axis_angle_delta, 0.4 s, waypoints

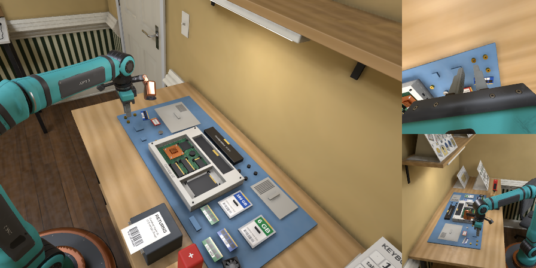R 604 133 77, 0 -1 -100, 35 94 -1, 22. Base. Camera 135 -617 743, 60 44 -67, 65 -75 8

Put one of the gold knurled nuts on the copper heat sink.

position: 0.0 1.4 -1.5; rotation: 0.11 -0.03 0.99 4.0
base: 0.0 0.0 0.0
